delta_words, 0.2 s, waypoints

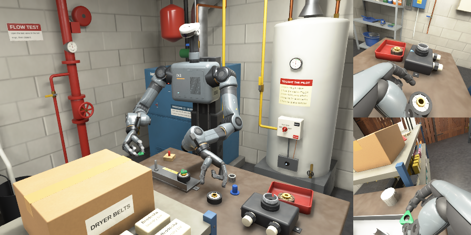R -210 510 1126, 61 60 -52, -73 18 -66, 11, tips 16 26 123, 25 62 125, 6 45 63, -14 43 56. L 118 531 872, -22 71 -67, -97 -9 22, 44, tips 17 -5 124, 27 -88 126, 6 -44 74, -13 -40 66. Camera 1443, -1 28 96, 100 5 0

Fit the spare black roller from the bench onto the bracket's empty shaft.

R right 0 close 11t502507499i499494498m500500500r500500500 L right 4 down 22 near 11 tipaway 0 close 6t500498500i500502499m500500500r500500500
